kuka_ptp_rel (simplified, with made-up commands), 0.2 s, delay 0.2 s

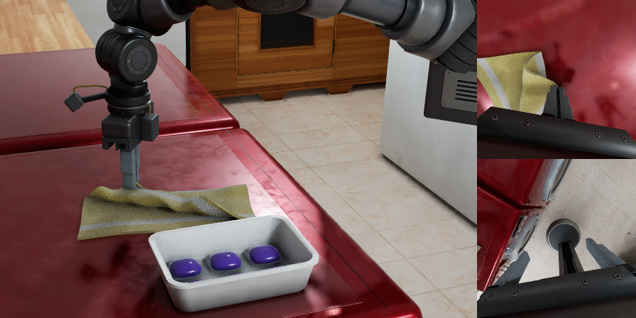R joints 156 -4 -119 102 -37 58 -153, 387 23 1256, 0 0 -100, 0 -100 0, 110. L joints -53 127 32 84 -64 23 -51, 516 548 1009, 1 0 -100, 22 -97 0, 3. Torso joints 756. Camera -110 1457 1523, 39 -83 -40, -90 -44 1

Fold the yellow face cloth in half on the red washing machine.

R: PTP_REL {A1 -0.07, A2 -0.02, A3 -0.09, A4 -0.07, A5 0.00, A6 0.00, A7 -0.07}
L: PTP_REL {A1 0.34, A2 -4.12, A3 -0.25, A4 -5.78, A5 2.57, A6 10.06, A7 -6.27}
L: GRIP(6.7)
